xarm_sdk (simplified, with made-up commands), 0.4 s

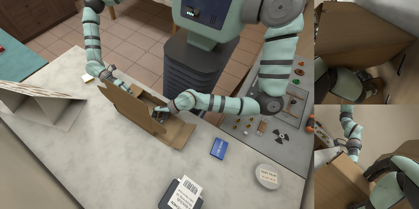R 431 -148 83, 3 61 -79, 4 79 61, 57, tips 13 4 104, 18 73 105, 4 73 105. L 453 39 25, 69 7 -72, -10 99 0, 0, tips 12 -30 104, 17 -40 105, 4 -38 103. Base. Camera 660 217 684, -39 -31 -87, -59 80 -2
right.set_servo_cartesian([431.5, -147.5, 83.1, 142.5, -0.2, 177.2])
right.set_gripper_position(602)
right.move_thumb(12.6, 3.6, 104.2)
right.move_index(17.9, 73.3, 105.4)
right.move_middle(3.5, 73.3, 104.9)
left.set_servo_cartesian([453.0, 38.7, 25.0, 179.8, 43.8, -174.3])
left.set_gripper_position(0)
left.move_thumb(12.4, -29.8, 103.6)
left.move_index(17.3, -40.3, 104.8)
left.move_middle(4.1, -38.0, 102.7)
base.move(0.0, 0.0, 0.0)

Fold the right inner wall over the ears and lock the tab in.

right.set_servo_cartesian([431.8, -144.6, 80.0, 145.1, 0.1, 177.7])
right.set_gripper_position(439)
right.move_thumb(12.5, 11.6, 104.3)
right.move_index(18.0, 69.3, 105.4)
right.move_middle(3.5, 71.4, 105.0)
left.set_servo_cartesian([452.8, 38.1, 18.5, 179.9, 43.9, -174.5])
left.move_thumb(17.5, -65.6, 82.8)
left.move_index(14.9, -16.0, 90.1)
left.move_middle(4.2, -30.3, 97.5)
